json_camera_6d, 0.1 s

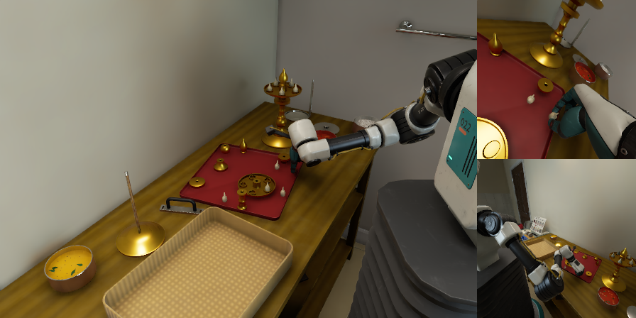R 193 29 1243, -8 82 57, 35 -51 79, 4, tips 15 32 124, 16 59 125, 6 44 66, -10 41 59, -22 40 54. Base. Camera 728, -2 -84 -54
{"arm": {"position": [0.193, 0.029, 1.243], "rotation": [-0.933, -0.263, 0.244, 0.349, -0.509, 0.787], "gripper": 0.004, "thumb": [0.015, 0.032, 0.124], "index": [0.016, 0.059, 0.125], "middle": [0.006, 0.044, 0.066], "ring": [-0.010, 0.041, 0.059], "little": [-0.022, 0.040, 0.054]}, "base": [0.000, 0.000, 0.000]}

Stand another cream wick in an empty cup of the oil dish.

{"arm": {"position": [0.170, 0.014, 1.223], "rotation": [-0.936, -0.258, 0.239, 0.342, -0.509, 0.790], "gripper": 0.000, "thumb": [0.016, 0.039, 0.123], "index": [0.017, 0.054, 0.124], "middle": [0.006, 0.044, 0.066], "ring": [-0.010, 0.041, 0.060], "little": [-0.021, 0.040, 0.055]}, "base": [0.000, 0.000, 0.000]}
